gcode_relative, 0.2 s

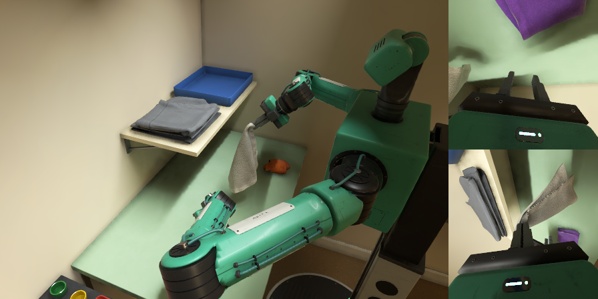R 469 -60 401, 68 22 -70, -69 -12 -71, 2. L 501 240 147, 51 -28 -81, 45 89 -3, 40. Base. Camera 63 836 953, 43 -71 -56, -85 -53 2

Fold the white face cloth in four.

T1 G91 G1 X-5.4 Y4.4 Z-0.4 A-0.1 B0.1 C6.2 S0.0
T2 G91 G1 X-0.8 Y6.4 Z2.8 A-0.7 B-0.9 C-4.7 S39.8
